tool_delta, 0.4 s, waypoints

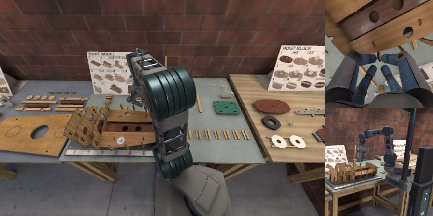R -98 540 461, 0 100 4, -31 -4 95, 21, tips 0 -20 157, 20 0 158, 0 20 157, -20 0 157. Base. Head 0 52. Camera 665, 0 78 62, 100 0 0

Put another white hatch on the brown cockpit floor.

R377583514496498482499t500500500i500500500m500499500r500500500 B500500500
